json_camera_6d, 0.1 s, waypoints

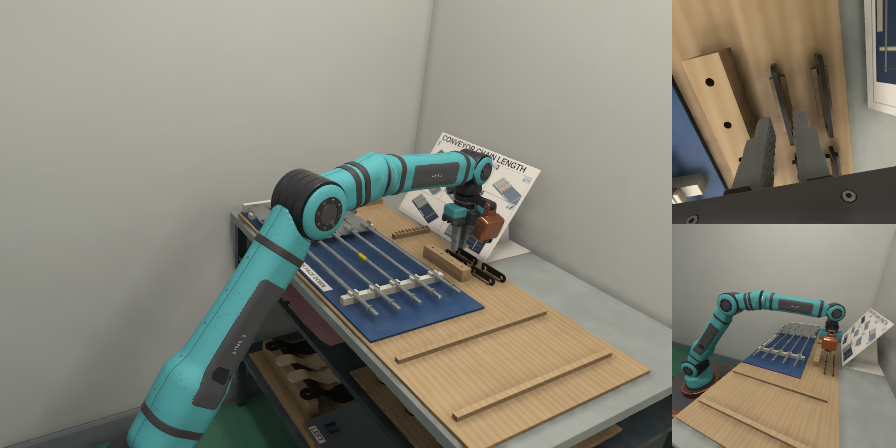R 338 57 1512, -7 91 40, 86 -15 48, 17. Camera 705, 7 -91 -40
{"arm": {"position": [0.338, 0.057, 1.512], "rotation": [-0.501, -0.380, 0.777, 0.863, -0.149, 0.484], "gripper": 0.017}}

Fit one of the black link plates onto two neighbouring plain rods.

{"arm": {"position": [0.337, 0.073, 1.519], "rotation": [-0.515, -0.373, 0.772, 0.855, -0.156, 0.494], "gripper": 0.017}}
